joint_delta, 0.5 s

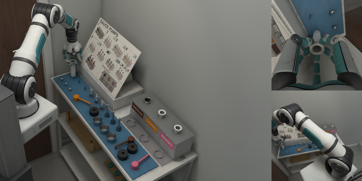R joints -25 57 72 0 51 -60, 660 276 123, 0 0 -100, 9 100 0, 34, tips 0 -25 146, 24 -8 146, 15 20 146, -15 20 146, -23 -8 146. Torso joints 735. Base. Camera -564 -906 1330, 66 39 -64, 57 -82 9

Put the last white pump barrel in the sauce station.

R532400585500515468485t500512494i483506491m489486492r511486492l517506491 B500500500
